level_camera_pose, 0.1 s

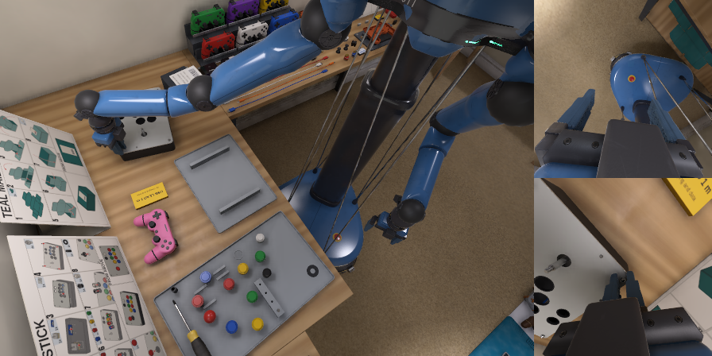R -437 887 571, 1 100 0, -17 0 -98, 15. L 506 1024 336, 0 100 0, -89 0 45, 94. Base. Camera 1734, 7 88 47, 100 -8 0
R391722393501600500483500402015 L627756334500600500411500545094 B500500500

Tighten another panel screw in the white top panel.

R391722393501600500447500415000
